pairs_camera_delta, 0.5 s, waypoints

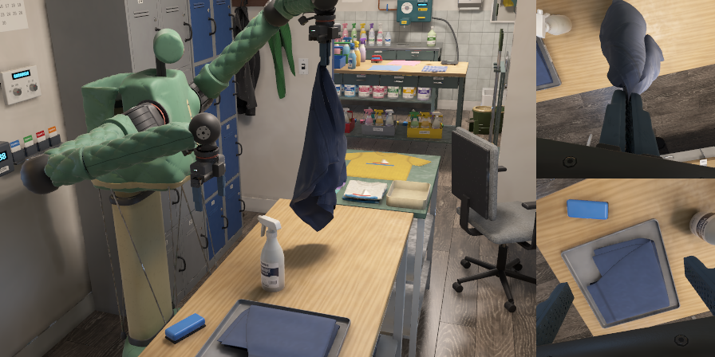R -165 59 1609, 4 94 35, 45 -33 83, 110. L 190 -392 1885, 3 94 34, 73 -26 63, 4. Base. Camera 1861, -3 -94 -35

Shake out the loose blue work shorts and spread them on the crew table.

R: position x=-8 y=+5 z=-12 rotation rx=-0.1 ry=+0.0 rz=+0.0 | L: position x=-6 y=+5 z=-14 rotation rx=+0.0 ry=-0.1 rz=+0.0 grip=-4 | base forward=+1 left=+12 turn_left=+0.3
